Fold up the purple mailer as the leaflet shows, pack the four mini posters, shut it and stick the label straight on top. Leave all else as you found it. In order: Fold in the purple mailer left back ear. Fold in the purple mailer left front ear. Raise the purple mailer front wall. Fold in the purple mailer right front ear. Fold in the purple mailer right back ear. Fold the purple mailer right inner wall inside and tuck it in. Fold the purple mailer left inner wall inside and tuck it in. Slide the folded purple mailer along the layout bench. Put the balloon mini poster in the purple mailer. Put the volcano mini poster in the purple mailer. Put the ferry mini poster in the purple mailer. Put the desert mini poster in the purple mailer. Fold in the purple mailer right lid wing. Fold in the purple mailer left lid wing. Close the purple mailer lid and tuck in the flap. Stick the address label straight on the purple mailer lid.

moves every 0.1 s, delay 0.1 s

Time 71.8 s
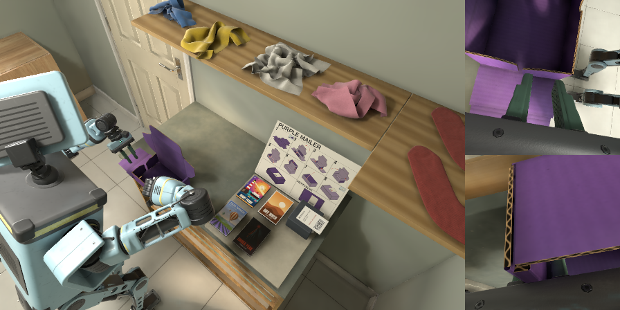C552 R438790419534585540423500564009e473705356 L381769450543583464435500424025e295766463

L496495496
L498498498
hold
hold
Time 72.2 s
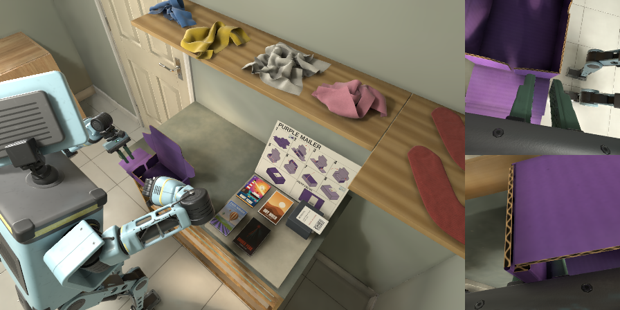C552 R438790419534585540423500564009e473705356 L379766448543583464435500424020e294766463

hold
hold
L501500499
R501502500
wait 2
L496501503503502499500
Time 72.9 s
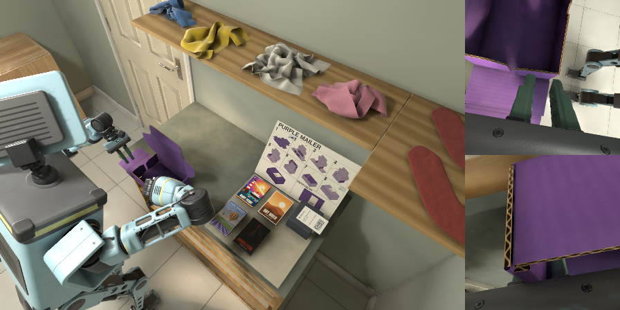C552 R438790419534585540423500564009e473705356 L379766448543583464435500424020e294766463

L490504507506504497496
L482507511510507493500
L475509516515509491496
L470512519518511489500
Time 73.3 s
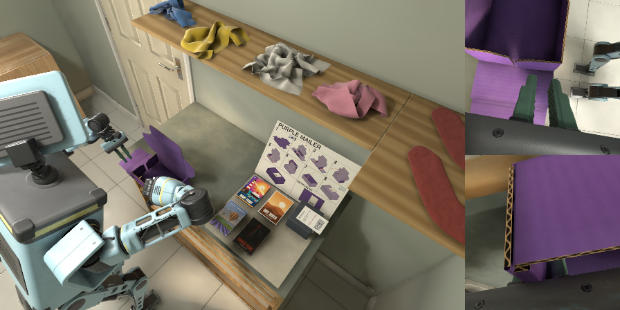C552 R438790419534585540424500564009e473705356 L375767451545583468431510428016e287765463

L469514518519511489497
L471517510518511489500
L474521502518511490500e441479476
L477522497517510491500e446475475
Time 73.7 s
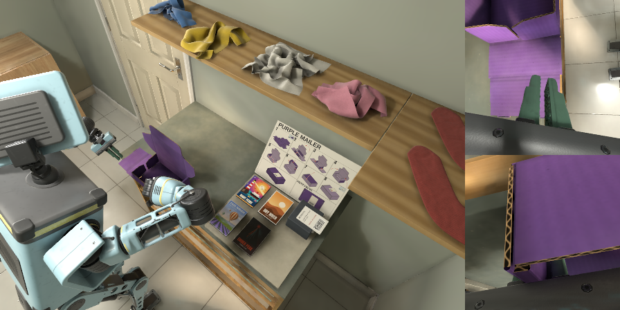C552 R438790419534585540423500564009e473705356 L362774457555582483425540448007e263761455

L479521495515509491500e458487468
L481521494514509491493e469505455
L481526494516510490500e472509447
L482530496519511489500e474502447
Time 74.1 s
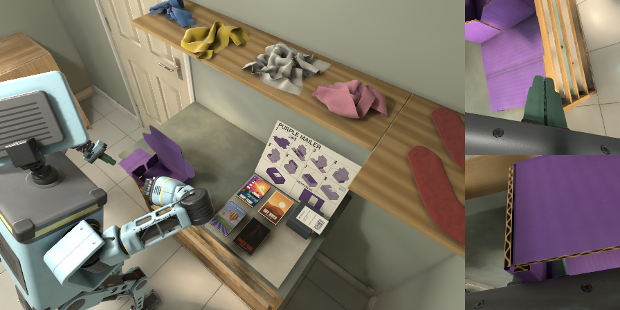C552 R438790419534585540423500564009e473705356 L352783455565576493426561471000e244756440

L491534501520511489500
L504535506519511489500
L511533508517510491500
L515524509513508494500
